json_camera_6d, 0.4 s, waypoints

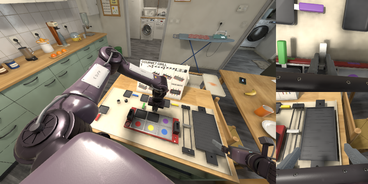R 452 267 463, 14 8 99, 98 15 -15, 110. L 132 137 724, 3 63 77, 95 21 -21, 15. Base. Head 37 46. Camera 665, 0 -69 -72
{"right": {"position": [0.452, 0.267, 0.463], "rotation": [0.159, -0.986, 0.054, 0.978, 0.149, -0.146], "gripper": 0.110}, "left": {"position": [0.132, 0.137, 0.724], "rotation": [0.299, -0.744, 0.597, 0.954, 0.215, -0.210], "gripper": 0.015}, "base": [0.000, 0.000, 0.000], "head": [0.645, 0.804]}

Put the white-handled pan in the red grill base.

{"right": {"position": [0.452, 0.268, 0.463], "rotation": [0.158, -0.986, 0.055, 0.978, 0.149, -0.147], "gripper": 0.110}, "left": {"position": [0.132, 0.137, 0.723], "rotation": [0.299, -0.744, 0.597, 0.954, 0.215, -0.210], "gripper": 0.030}, "base": [0.000, 0.000, 0.000], "head": [0.645, 0.804]}
